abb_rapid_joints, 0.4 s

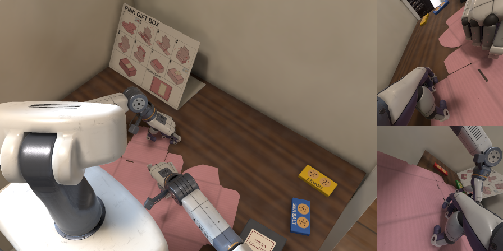R joints 34 9 -80 93 31 -43 6, 358 192 766, 5 19 -98, 26 95 19, 30, tips 16 16 107, 16 78 108, 6 44 74, -10 40 66, -21 39 60. L joints 19 50 -33 90 72 -59 -41, 492 307 760, -7 10 -99, -56 82 12, 30, tips 16 -16 107, 16 -78 108, 6 -44 74, -10 -40 66, -21 -39 60. Torso joints 725. Base. Camera -14 -301 1866, 45 42 -79, 67 -74 -1
T_ROB_R: MoveAbsJ [34.1,9.0,-80.0,93.4,31.2,-43.2,5.5], vmax, fine, tool0;
T_ROB_R: g_MoveTo 30.1;
T_ROB_R: Set_thumb [16.0,15.9,107.4];
T_ROB_R: Set_index [16.1,78.4,107.6];
T_ROB_R: Set_middle [6.0,43.6,74.3];
T_ROB_R: Set_ring [-9.8,40.2,66.1];
T_ROB_R: Set_little [-21.3,39.3,59.7];
T_ROB_L: MoveAbsJ [18.7,50.3,-32.9,90.3,72.0,-58.8,-41.4], vmax, fine, tool0;
T_ROB_L: g_MoveTo 30.4;
T_ROB_L: Set_thumb [16.1,-15.6,107.2];
T_ROB_L: Set_index [15.8,-78.3,108.0];
T_ROB_L: Set_middle [6.0,-43.6,74.4];
T_ROB_L: Set_ring [-9.6,-40.1,65.9];
T_ROB_L: Set_little [-21.2,-39.4,59.6];
Set_torso [725.1];
Set_base [0.0,0.0,0.0];

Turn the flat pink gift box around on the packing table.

T_ROB_R: MoveAbsJ [33.6,9.4,-80.2,92.5,31.2,-41.9,5.1], vmax, fine, tool0;
T_ROB_R: g_MoveTo 34.6;
T_ROB_R: Set_thumb [16.1,10.2,107.4];
T_ROB_R: Set_index [15.4,78.6,107.4];
T_ROB_R: Set_middle [6.0,42.9,74.3];
T_ROB_R: Set_ring [-9.8,40.3,65.4];
T_ROB_R: Set_little [-21.5,38.5,59.7];
T_ROB_L: MoveAbsJ [10.4,57.4,-29.1,94.3,76.0,-54.1,-41.9], vmax, fine, tool0;
T_ROB_L: g_MoveTo 29.1;
T_ROB_L: Set_thumb [16.0,-15.0,107.0];
T_ROB_L: Set_index [15.8,-75.3,107.0];
T_ROB_L: Set_middle [6.0,-43.3,74.6];
T_ROB_L: Set_ring [-9.6,-40.0,66.5];
T_ROB_L: Set_little [-21.1,-39.4,59.7];
Set_base [0.0,-0.1,0.0];
